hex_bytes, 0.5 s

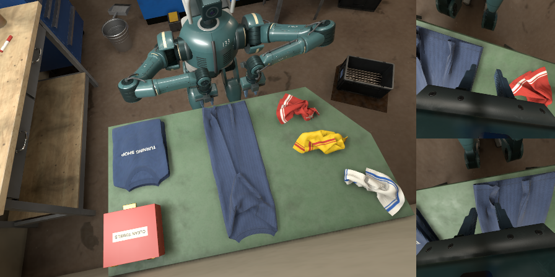R -79 929 581, 1 100 -1, 97 -1 24, 39. L 144 930 631, 2 100 0, 97 -2 25, 40. Base. Camera 1843, -7 92 38, 100 8 0

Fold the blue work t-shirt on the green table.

8FB701A677F07FA8BAA6590E669A4A7FB8098B2A9B800800800
